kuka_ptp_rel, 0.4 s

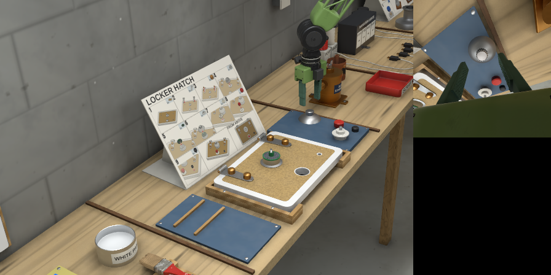R joints 14 38 107 0 35 -128, 803 -187 86, 0 0 -100, -92 -40 0, 64. Torso joints 644. Base. Camera 1587 1500 979, -20 -85 -48, -96 27 -7

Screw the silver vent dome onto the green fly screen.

PTP_REL {A1 -0.26, A2 2.83, A3 0.77, A4 -0.80, A5 -3.31, A6 0.89}
GRIP(43.9)
